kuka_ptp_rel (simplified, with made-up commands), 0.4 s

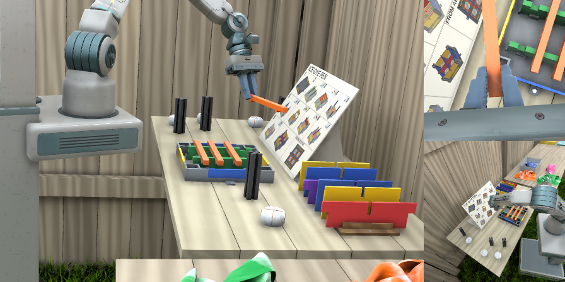R joints -46 42 -59 112 6 39 79, 527 -100 186, 2 -52 -85, -100 -4 0, 15. Torso joints 544. Base. Camera -481 -1554 544, 50 82 -28, 86 -50 8

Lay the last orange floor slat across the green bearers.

PTP_REL {A1 8.08, A2 10.15, A3 5.13, A4 1.47, A5 9.24, A6 -2.44, A7 8.10}
GRIP(0.0)
